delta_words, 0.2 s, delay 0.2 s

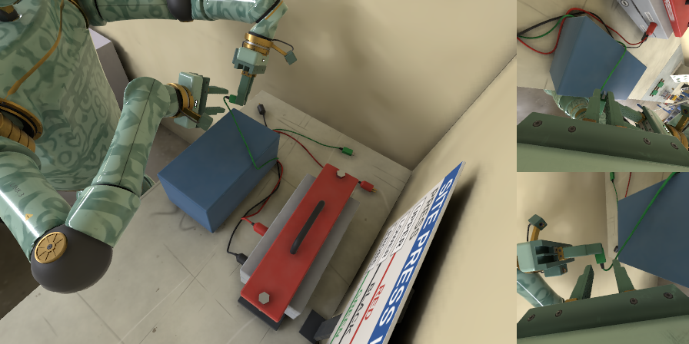R -76 493 527, 58 54 61, -20 82 -54, 35. L -26 510 550, -28 82 -50, -29 -57 -77, 11. Base. Camera 742, 3 84 54, 100 -3 0

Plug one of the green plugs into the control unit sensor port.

R right 23 down 17 away 26 tipnear 1 tipright 1 L right 0 close 11
